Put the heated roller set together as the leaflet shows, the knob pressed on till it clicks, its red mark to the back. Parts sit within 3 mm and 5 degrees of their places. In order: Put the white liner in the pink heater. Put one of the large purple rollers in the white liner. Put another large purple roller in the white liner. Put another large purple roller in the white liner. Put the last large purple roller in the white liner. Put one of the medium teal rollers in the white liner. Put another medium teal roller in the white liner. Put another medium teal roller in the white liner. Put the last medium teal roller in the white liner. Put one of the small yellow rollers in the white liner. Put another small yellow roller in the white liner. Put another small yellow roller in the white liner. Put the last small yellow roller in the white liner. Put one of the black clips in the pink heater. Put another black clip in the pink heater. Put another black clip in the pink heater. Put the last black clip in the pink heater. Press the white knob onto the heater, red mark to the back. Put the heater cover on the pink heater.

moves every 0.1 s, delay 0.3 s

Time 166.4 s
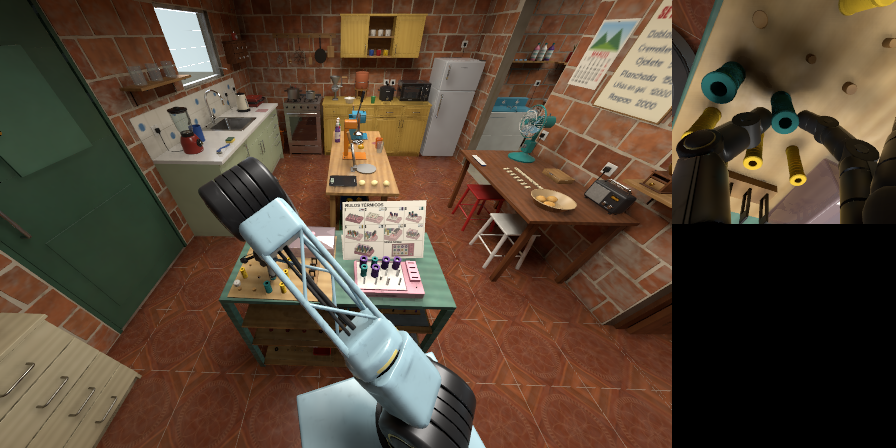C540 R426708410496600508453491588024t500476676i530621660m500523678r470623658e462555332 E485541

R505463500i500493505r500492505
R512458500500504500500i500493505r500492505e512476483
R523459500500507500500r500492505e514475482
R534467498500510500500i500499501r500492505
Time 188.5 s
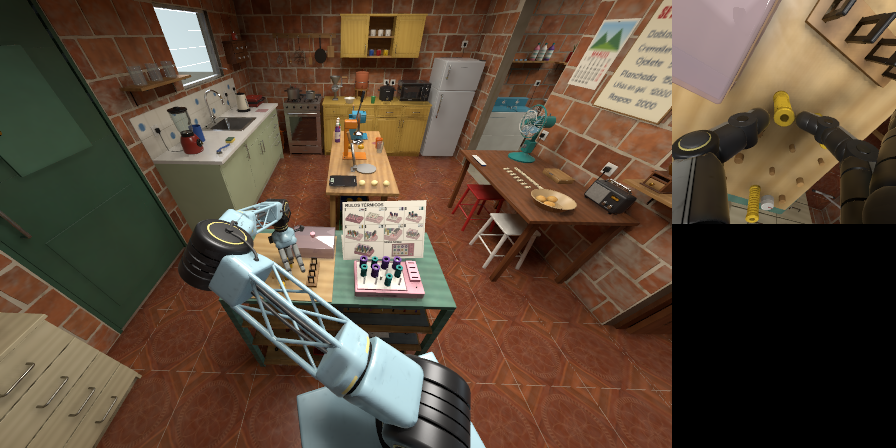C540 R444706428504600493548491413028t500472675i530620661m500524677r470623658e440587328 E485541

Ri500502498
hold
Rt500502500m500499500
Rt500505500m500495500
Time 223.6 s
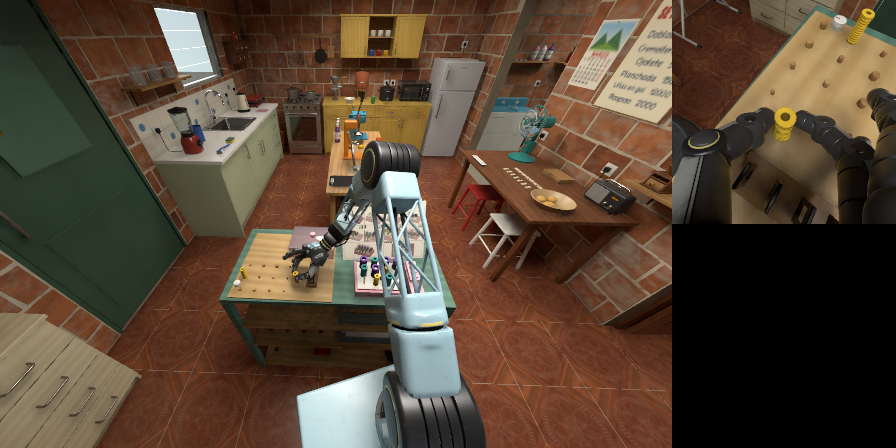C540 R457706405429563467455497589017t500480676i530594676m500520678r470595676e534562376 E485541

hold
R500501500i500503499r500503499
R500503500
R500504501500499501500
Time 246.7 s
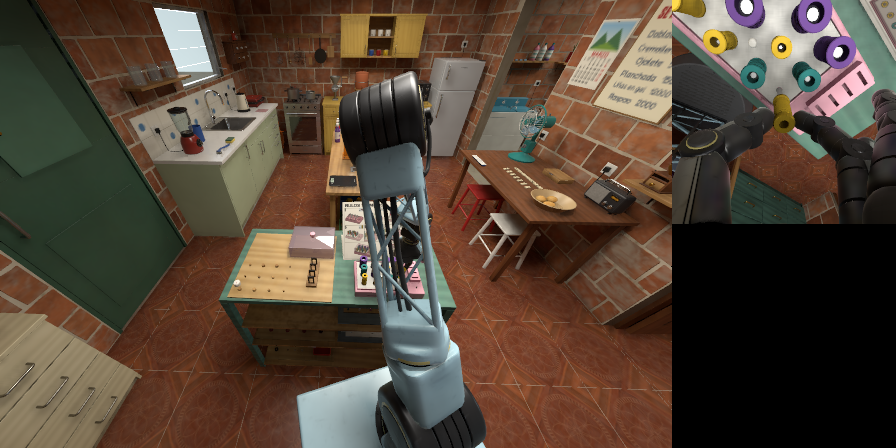C540 R571686396506600504573493568018t500478675i530599675m500519677r470599675e520526339 E485541

R500519500
R500517500500500501500
R500513500
R501508500
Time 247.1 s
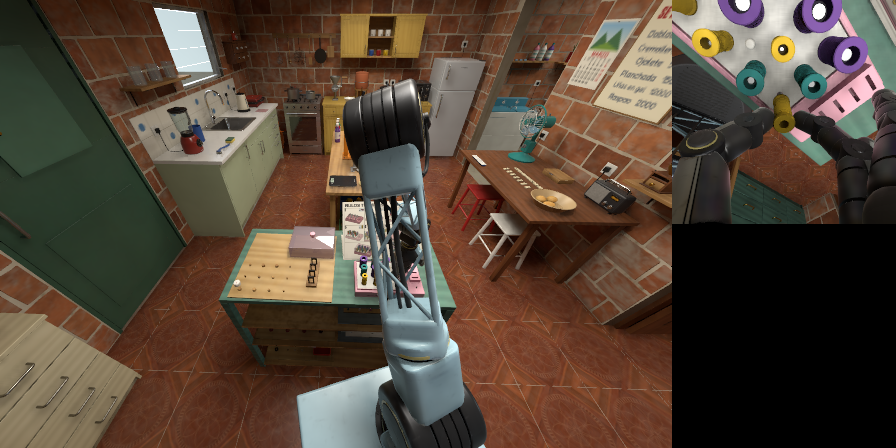C540 R571693396506600504573492568018t500478675i530599675m500519677r470599675e521528343 E485541

hold
hold
hold
Rt500512496m500483494
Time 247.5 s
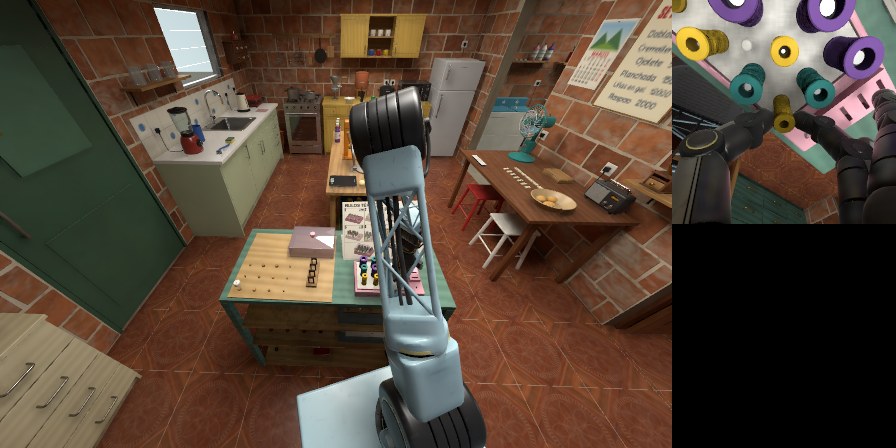C540 R571698396505600504573493568018t500478675i530599675m500519677r470599675e524531347 E485541

Rt500504498m500494498
Rt500499500m500501500
hold
Rt500499500
Rt500499500m500500499
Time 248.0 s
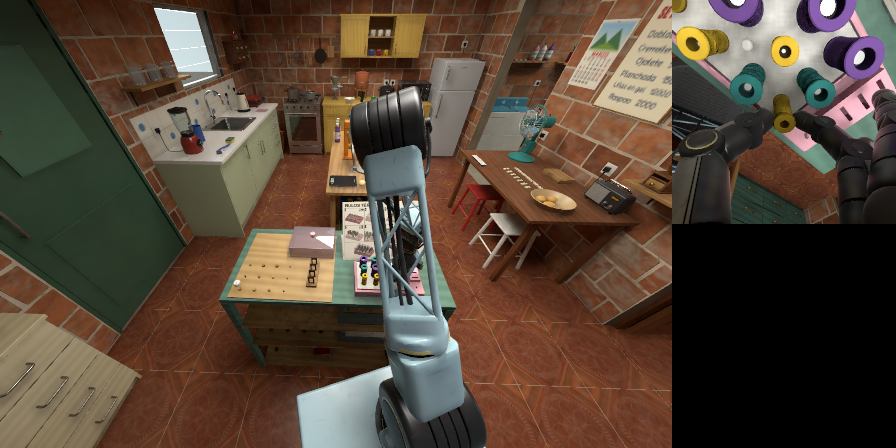C540 R571698396505600504573493568021t500477675i530599675m500521678r470599675e524531347 E485541

Rt500497500m500502500
Rt500493500i500508495m500507500r500508495
Rt500492500i500514491m500508500r500514491
Rt500495500i500519487m500506500r500519487
Ri500515489r500515489
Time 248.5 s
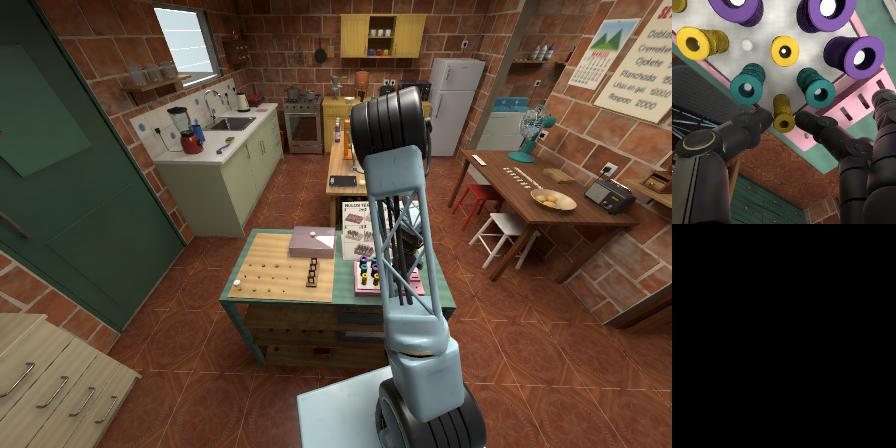C540 R571698396505600504573493568024t500475676i530599675m500522678r470600675e524531347 E485541

Ri500511491r500511491
R500499500i500507494r500507494
R499491500
R498482500
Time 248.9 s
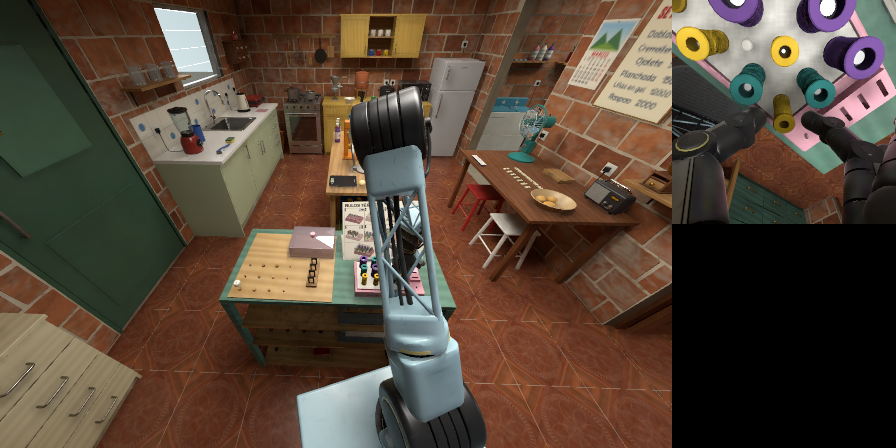C540 R571698396505600504573493568037t500469676i530619662m500529678r470619662e524531347 E485541

R493472501500501500500r500501499
R487467504500503500500i500501499
R475473510499506500500
R464484513499509500500e464502488
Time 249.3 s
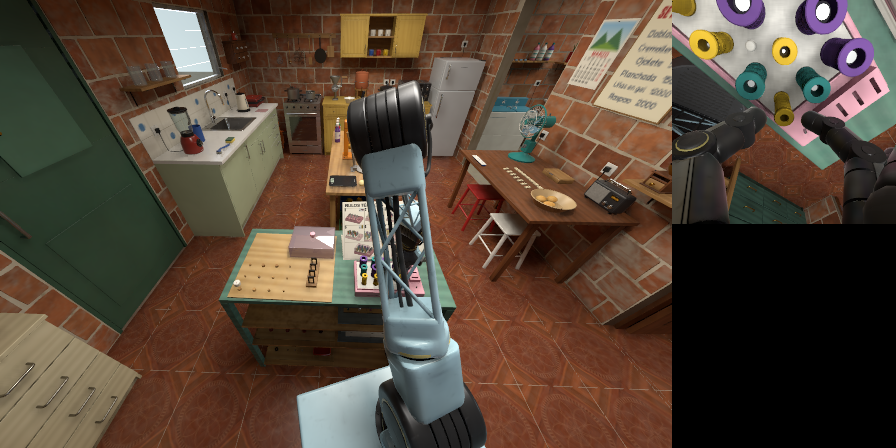C540 R570692396505600505573493568037t500469676i530624658m500529678r470624657e523529344 E485541

R455496517499510500500
R450503518499511500500
R449507518500512500500
R449507518500512501500
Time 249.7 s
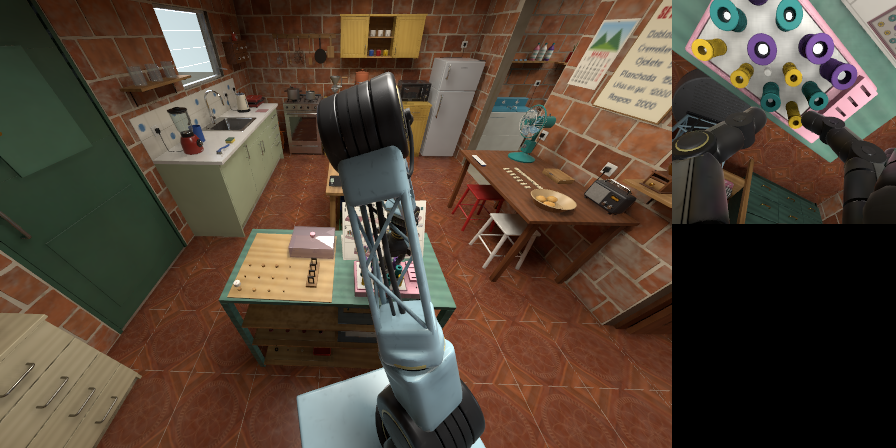C540 R558682400505600504580494560037t500469676i530625657m500529678r470624657e512526335 E485541

R449506518500512501500
R450507518500512501500
R449507518500511501500e466519499
R450507518500511501500e467520498
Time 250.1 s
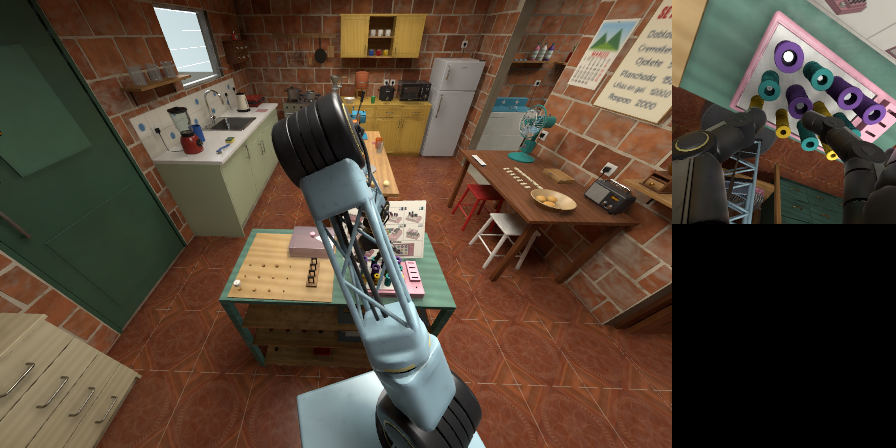C540 R536685408506600502590494544037t500469676i530625657m500529678r470624657e496532335 E485541

R450507518501512501500e469520498
R450507518501512501500e471520498
R450506518500511502500e473521498
R450507517500511502500e475522498
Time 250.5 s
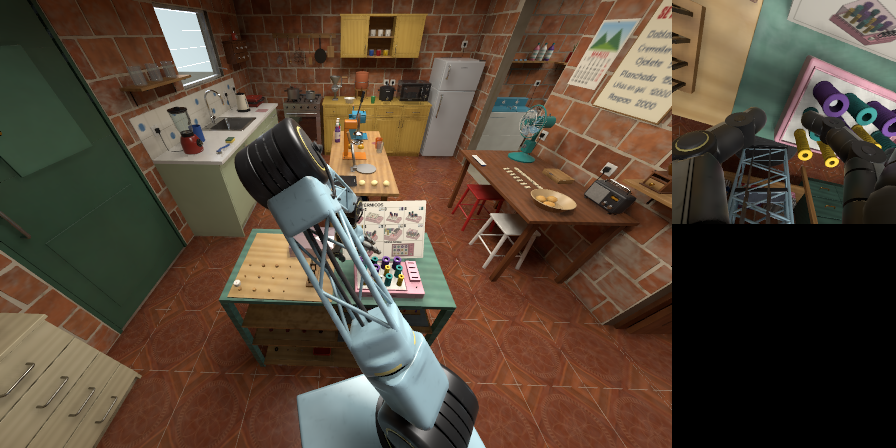C540 R513688416505600501596495527037t500469676i530625657m500529678r470624657e480541335 E485541

R450507517501512501500
R452507517501511501500
R460511514500509501500
R470515511500507501500
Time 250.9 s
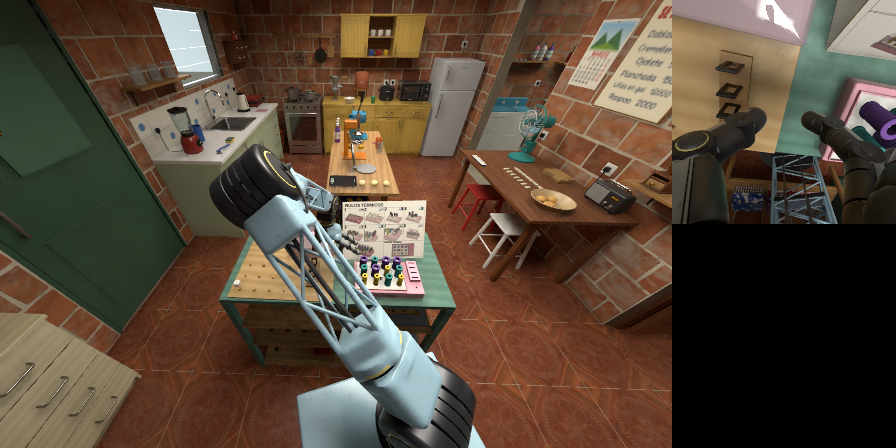C540 R491691423504600500600496509037t500469676i530625657m500529678r470624657e468551334 E485541

R483516507501504501500
R493515502
R499509500
hold
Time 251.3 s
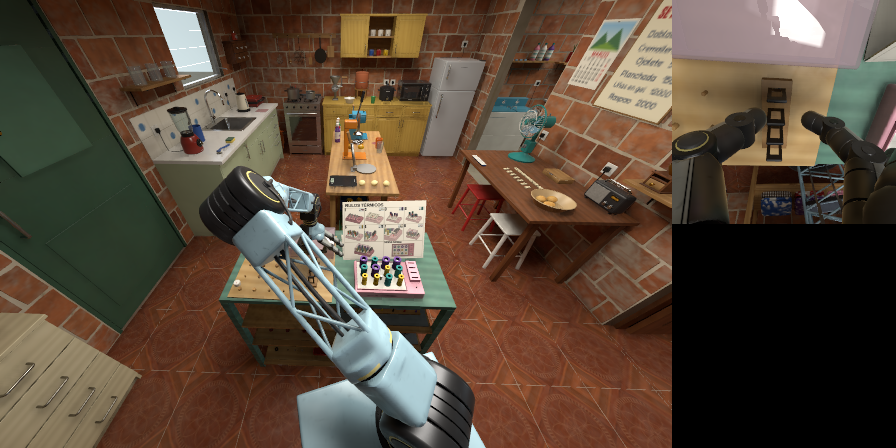C540 R475696429504600499600496496037t500469676i530625657m500529678r470624657e459561334 E485541

R500500500
hold
R501501500
R500505500
